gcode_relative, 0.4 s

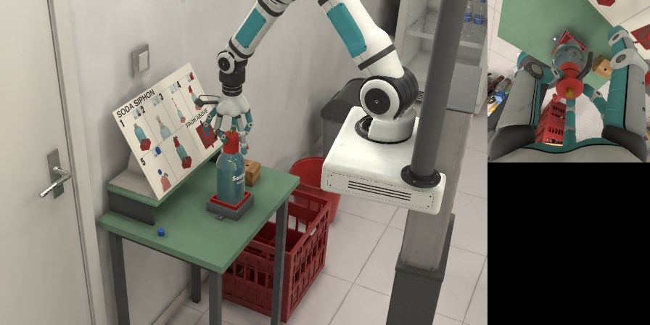R 527 -138 269, 0 0 -100, -47 -88 0, 40, tips 0 -28 145, 89 -29 145, 20 21 146, -12 24 146, -89 -29 145. Camera -114 1542 1311, 28 -80 -53, -94 -35 2

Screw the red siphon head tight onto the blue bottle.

G91 G1 X0.4 Y0.2 Z-0.1 A0.0 B0.0 C0.0 S149.1
M100 (thumb) -1.0 -69.4 7.7
M100 (index) -3.1 1.2 1.1
M100 (middle) 39.4 54.3 7.6
M100 (ring) -38.7 54.4 7.1
M100 (little) 3.9 1.4 1.6
